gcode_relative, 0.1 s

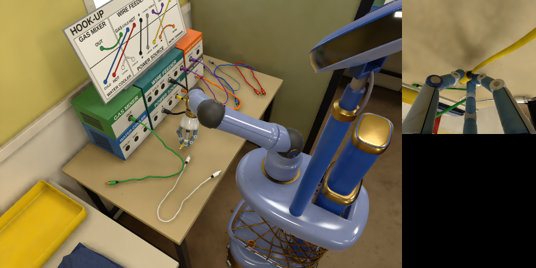R 504 64 851, 3 43 -90, -100 7 0, 9, tips 0 -18 148, 4 9 147, -6 8 146. Base. Camera -35 719 1911, 36 -53 -76, -85 -52 -4

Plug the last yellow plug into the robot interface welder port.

G91 G1 X0.0 Y0.0 Z0.0 A0.0 B0.0 C0.0 S40.7
M100 (thumb) 0.0 -1.1 0.9
